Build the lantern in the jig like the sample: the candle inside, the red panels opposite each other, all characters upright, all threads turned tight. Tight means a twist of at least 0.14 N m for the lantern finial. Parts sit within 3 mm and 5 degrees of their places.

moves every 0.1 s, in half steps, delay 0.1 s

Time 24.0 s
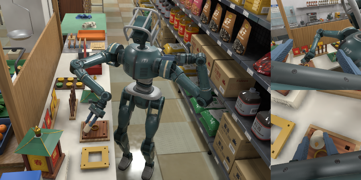C532 R433760551447572454435500576036e405690617 L544647576403507521522532592110e619715566

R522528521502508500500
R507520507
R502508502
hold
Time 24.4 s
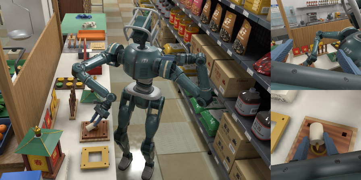C532 R437764555444572458439500579036e408694614 L544647576403507521522532592110e619715566

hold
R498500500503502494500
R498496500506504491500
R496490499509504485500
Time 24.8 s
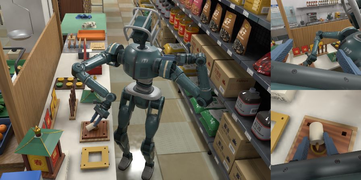C532 R437764555446574460440500580036e408694614 L544647576403507521522532592110e619715566

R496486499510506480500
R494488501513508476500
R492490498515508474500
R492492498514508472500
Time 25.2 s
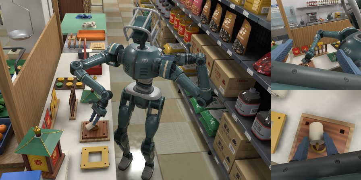C532 R436762555456585469444501583036e405693618 L544647576403507521522532592110e619715566

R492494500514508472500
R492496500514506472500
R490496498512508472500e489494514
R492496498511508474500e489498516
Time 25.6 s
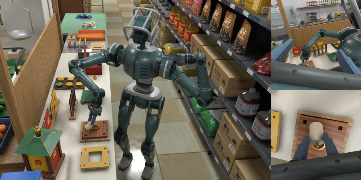C532 R434761555475595481450504586036e402692622 L544647576403507521522532592110e619715566

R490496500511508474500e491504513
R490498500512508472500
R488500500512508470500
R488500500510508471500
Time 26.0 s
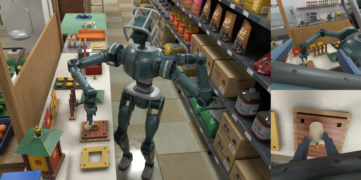C532 R432760555494599491456506590036e399692625 L544647576403507521522532592110e619715566

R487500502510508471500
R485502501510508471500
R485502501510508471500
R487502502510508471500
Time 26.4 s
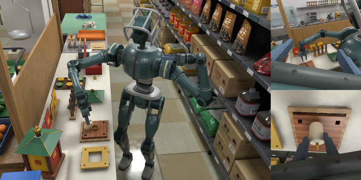C532 R429761555516599499463507593036e398696628 L544647576403507521522532592110e619715566

R487504502508506471500
R487506502508506471500
R487506504507508473500
R489506504507508475500
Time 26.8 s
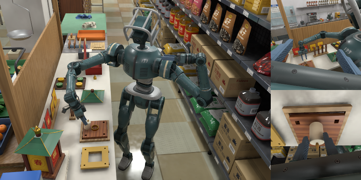C532 R426762556538592504470508595036e398700628 L544647576403507521522532592110e619715566

R489506502505506474500
R491506502504504480500
R494504501503504486500
R496502501
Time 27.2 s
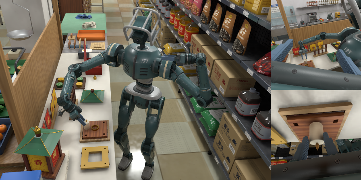C532 R424763556553584505476509597036e399704628 L544647576403507521522532592110e619715566

hold
hold
hold
R500504500502500498500
R500508500503500496500
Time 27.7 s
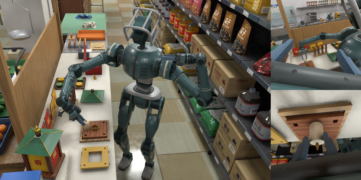C532 R424763557555583505477509597036e399704628 L544647576403507521522532592110e619715566

R500510500503500494500
R500508500503500496500
R500506500502500498500
R500504500502500500530
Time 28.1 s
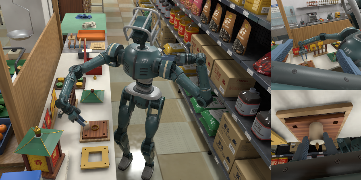C532 R424765557557582507477508597036e401706626 L544647576403507521522532592110e619715566

R500504500500500500500
R500502500
hold
hold
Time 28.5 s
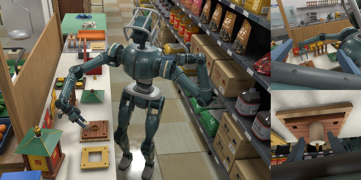C532 R424765557558581507477507597061e401706626 L544647576403507521522532592110e619715566

hold
R500498500
R500486500499500504500
R502472500498498508500
R506468503497496516500
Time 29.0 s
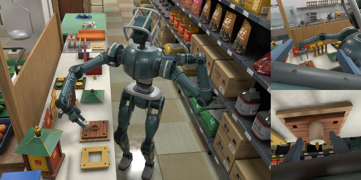C532 R424764557556582507477507597066e401705627 L544647576403507521522532592110e619715566

R509472506495492526500
R509478506492490531500
R509482506490492533500
R505490505490492533500
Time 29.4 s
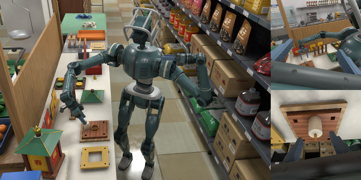C532 R426758557541591506471507595066e398699629 L544647576403507521522532592110e619715566

R504498503488492532500
R504504501486492532500
R504504501486490532500
R504504501486490532500
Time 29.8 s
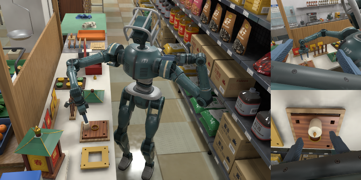C532 R426757558517599498463508593066e396695631 L544647576403507521522532592110e619715566

R504506503488492532500
R504506503488492532500
R504502501486492532500
R502502500486492530500
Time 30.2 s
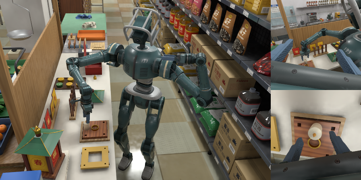C532 R427758558493599488455508589066e396692631 L544647576403507521522532592110e619715566

R502502500486492532500e507486487
R504502501486492532500
R504500501486492532500
R504500501488492532500
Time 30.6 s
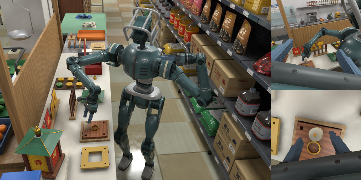C532 R428758558471592475447506585066e397690629 L544647576403507521522532592110e619715566

R504500501488492532500
R504500501486492530500
R504500501489492526500
R504498501492494521500
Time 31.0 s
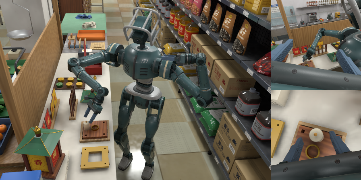C532 R429758558452580463441502581066e400690624 L544647576403507521522532592110e619715566

R502498500493496513500
R502500500497498507500
hold
R500500500
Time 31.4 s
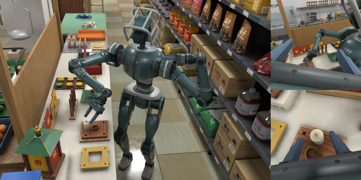C532 R430758558445572458439499579066e402691622 L544647576403507521522532592110e619715566

hold
R498502500
R491516494
R483530491
R480538488
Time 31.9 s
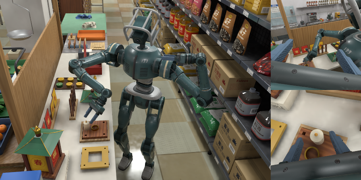C532 R429759558444572458439499579066e402692622 L544647576403507521522532592110e619715566

R480540486
R484536487e505510495
R488528489
R491514494
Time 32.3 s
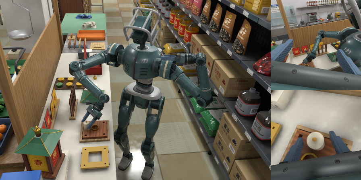C532 R425767555444572458439498579066e402695621 L544647576403507521522532592110e619715566

R496506499
hold
R500500500500502498461
hold
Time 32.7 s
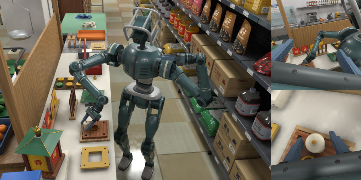C532 R424769554444572458439499579066e402696621 L544647576403507521522532592110e619715566

R500500500500500500500
hold
hold
hold
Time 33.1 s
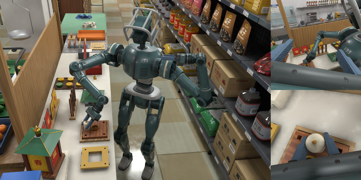C532 R424769554444572458439499579038e402696621 L544647576403507521522532592110e619715566

hold
hold
R502484500
R506468501
R518452501
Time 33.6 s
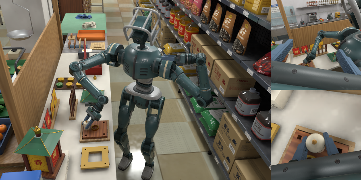C532 R424768554445572458439499579038e402695621 L544647576403507521522532592110e619715566

R536448501
R557472503
R565500502
R546522503
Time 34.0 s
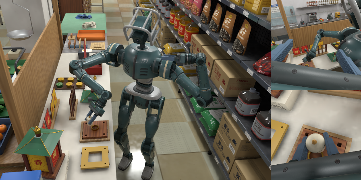C532 R431759555445572458439499579038e404692619 L544647576403507521522532592110e619715566

R518526499
R504518501
hold
R500502500
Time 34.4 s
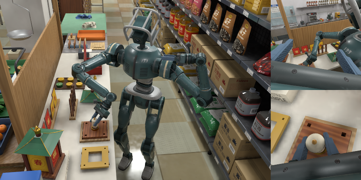C532 R438764555444572458439499579038e408696615 L544647576403507521522532592110e619715566

hold
hold
R500504500e500494498
R498508502
R498510500
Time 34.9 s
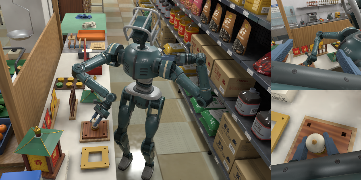C532 R438764555445572458439499579038e408696615 L544647576403507521522532592110e619715566

R500512500
R500512500
R500512500
R500510500
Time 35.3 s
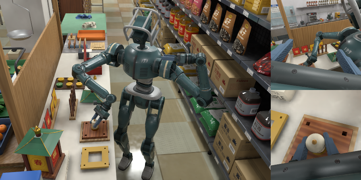C532 R437767555445572458439499579038e408697614 L544647576403507521522532592110e619715566

R500512500
R500514500
R500516500
R498518500
